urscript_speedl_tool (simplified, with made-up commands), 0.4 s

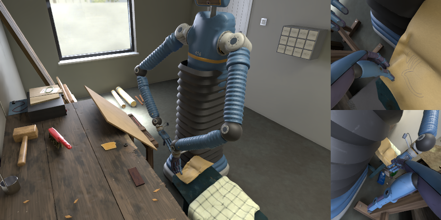R 29 1159 1450, 14 98 -16, 49 -21 -85, 116, tips 16 -20 141, 26 152 119, 4 172 118, -17 156 119. L 128 1199 1192, 30 79 -54, 39 -61 -69, 33, tips 15 -33 144, 23 -81 142, 6 -81 142, -10 -82 138. Camera 1569, 0 48 88, 100 -1 0

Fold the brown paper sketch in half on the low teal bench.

right: speedl(in_tool([0.000, -0.001, 0.000, 0.00, 0.00, 0.00]), a=5)
right: rq_move(0)
right: set_thumb([0.000, 0.000, 0.000])
right: set_index([0.000, 0.000, 0.000])
right: set_middle([0.000, 0.000, 0.000])
right: set_ring([0.000, 0.000, 0.000])
left: speedl(in_tool([-0.001, -0.003, 0.001, -0.35, 0.00, -0.01]), a=5)
left: rq_move(182)
left: set_thumb([0.000, 0.000, 0.000])
left: set_index([0.000, 0.000, 0.000])
left: set_middle([0.000, 0.000, 0.000])
left: set_ring([0.000, 0.000, 0.000])
